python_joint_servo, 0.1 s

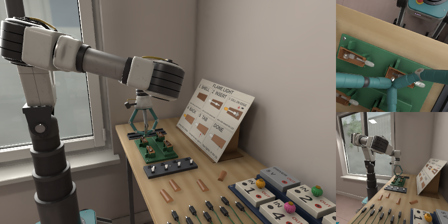R joints 77 27 -100 126 72 -94 20, 402 -32 41, -1 -16 -99, 16 97 -16, 1, tips 0 -8 168, 6 4 167, -5 3 167. Torso joints 362. Base. Camera 169 -924 492, 34 88 -33, 93 -36 0
arm.servo_j([1.343, 0.472, -1.737, 2.198, 1.251, -1.643, 0.352])
arm.gripper.move(0.001)
arm.move_thumb(0.000, -0.008, 0.168)
arm.move_index(0.006, 0.004, 0.167)
arm.move_middle(-0.005, 0.003, 0.167)
torso.move(0.362)
base.move(0.000, 0.000, 0.000)

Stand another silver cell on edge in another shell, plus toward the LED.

arm.servo_j([1.340, 0.470, -1.738, 2.197, 1.244, -1.638, 0.353])
arm.gripper.move(0.000)
arm.move_thumb(0.000, -0.006, 0.167)
arm.move_index(0.005, 0.003, 0.167)
arm.move_middle(-0.004, 0.002, 0.167)
